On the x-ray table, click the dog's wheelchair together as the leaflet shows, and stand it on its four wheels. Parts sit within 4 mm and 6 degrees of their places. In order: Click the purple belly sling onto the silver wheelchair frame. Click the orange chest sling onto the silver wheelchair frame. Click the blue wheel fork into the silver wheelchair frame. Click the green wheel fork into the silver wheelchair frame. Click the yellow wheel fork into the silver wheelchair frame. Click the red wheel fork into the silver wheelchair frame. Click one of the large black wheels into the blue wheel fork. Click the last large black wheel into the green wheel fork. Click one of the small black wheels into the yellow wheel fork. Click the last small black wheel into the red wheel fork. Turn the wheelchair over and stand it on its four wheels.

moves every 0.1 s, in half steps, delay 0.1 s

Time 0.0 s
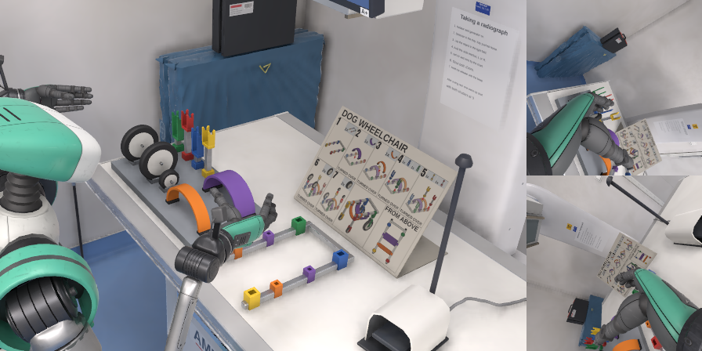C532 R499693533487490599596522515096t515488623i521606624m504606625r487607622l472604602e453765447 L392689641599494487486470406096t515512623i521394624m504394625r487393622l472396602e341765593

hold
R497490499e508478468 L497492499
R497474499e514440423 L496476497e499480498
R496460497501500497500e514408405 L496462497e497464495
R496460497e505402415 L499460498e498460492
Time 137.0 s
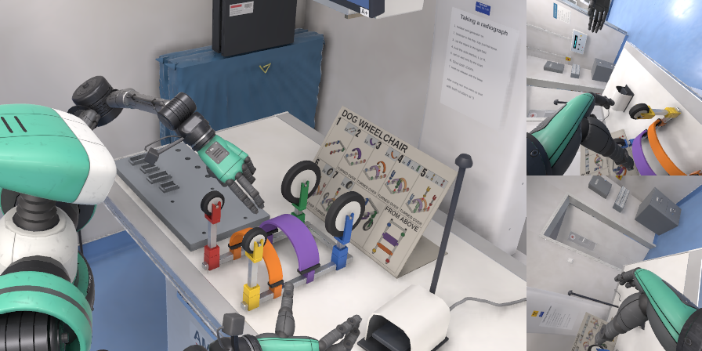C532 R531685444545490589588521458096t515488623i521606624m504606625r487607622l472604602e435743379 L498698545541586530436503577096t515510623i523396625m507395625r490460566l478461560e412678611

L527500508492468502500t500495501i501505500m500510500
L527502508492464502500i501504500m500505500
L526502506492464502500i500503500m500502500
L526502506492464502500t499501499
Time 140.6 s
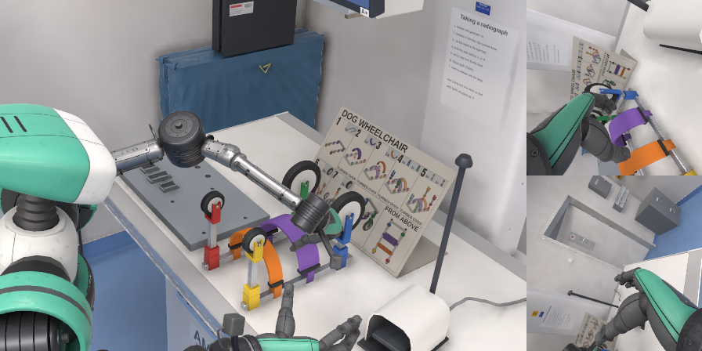C532 R531685444545490589588521458096t515488623i521606624m504606625r487607622l472604602e435743379 L538727544467582547418500443076t515499624i523408625m507408625r490460566l479461560e466674559

L499500498e489458472
Le487458468
Le487460464
Le488464461
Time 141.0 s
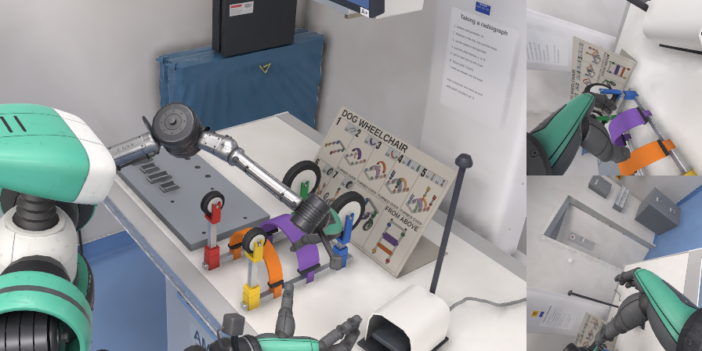C532 R531685444545490589588521458096t515488623i521606624m504606625r487607622l472604602e435743379 L538727544467582547418500443076t515499624i523408625m507408625r490460566l479461560e464665553

Le489472467
hold
hold
hold
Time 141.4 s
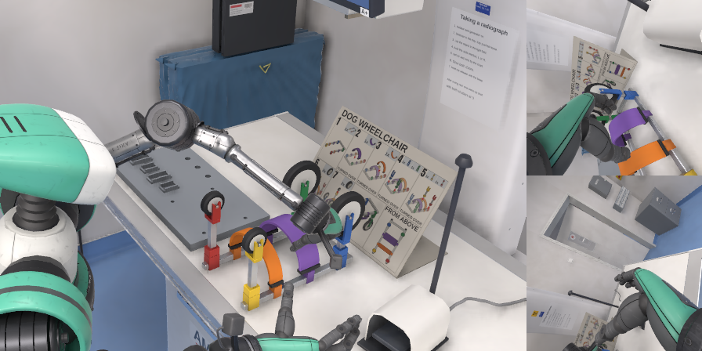C532 R531685444545490589588521458096t515488623i521606624m504606625r487607622l472604602e435743379 L538727544467582547418500442076t515499624i523408625m507408625r490460566l479461560e462660547

L508520510505500502500
L512542518510500506500e522544502
L516560525512502509500e532566508
L519562530512500509500e531574510
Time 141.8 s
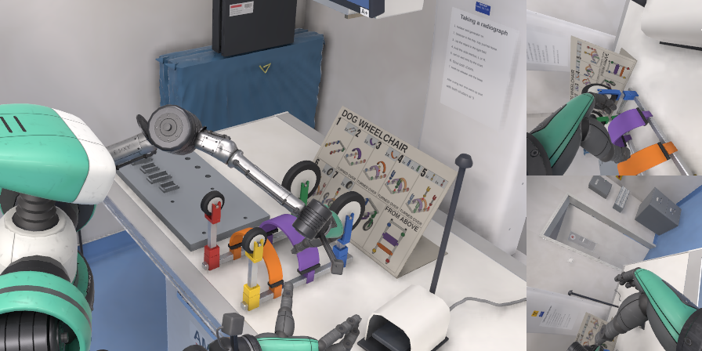C532 R531685444545490589588521458096t515488623i521606624m504606625r487607622l472604602e435743379 L540732547465579550418500443076t515499624i523408625m507408625r490460566l479461560e466668547

L519564533514500508500e524576507
L512560534514500508500e519572505
L502556540510500506500e510558522
L490546544506500503500e504542539
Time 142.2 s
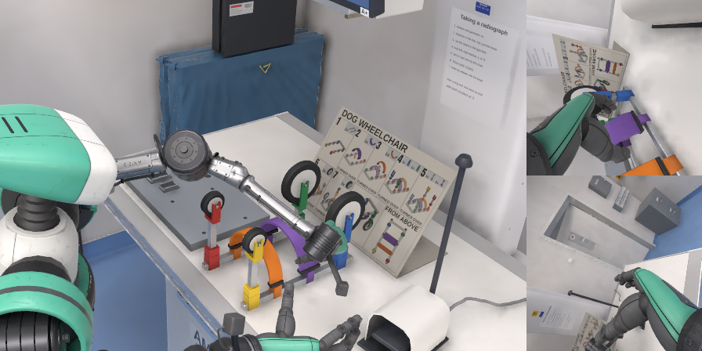C532 R531685444545490589588521458096t515488623i521606624m504606625r487607622l472604602e435743379 L543745554459571557418500442076t515499624i523408625m507408625r490460566l479461560e470682549

L486534540e497528548
L486520533e496516541
L488514523e495510532
L489510517e494508526
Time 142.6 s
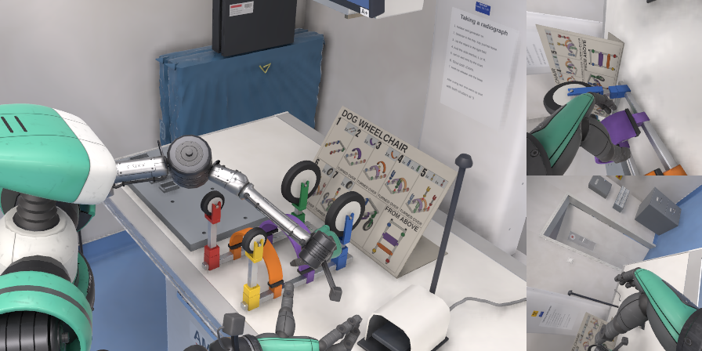C532 R531685444545490589588521458096t515488623i521606624m504606625r487607622l472604602e435743379 L540751562459570559418500443076t515499624i523408625m507408625r490460566l479461560e469687558

L491508517e495508524
L491506517e496508521
hold
L497502504
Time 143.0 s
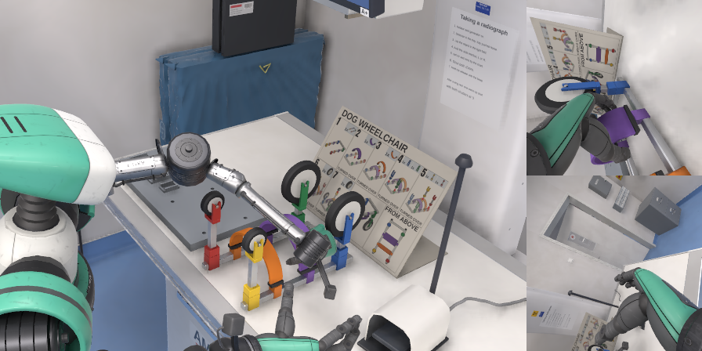C532 R531685444545490589588521458096t515488623i521606624m504606625r487607622l472604602e435743379 L538753565459570559418500443076t515499624i523408625m507408625r490460566l479461560e468688562

hold
hold
Lt500496500i500503500m500503500
L500498500t500491500i500508500m500508500
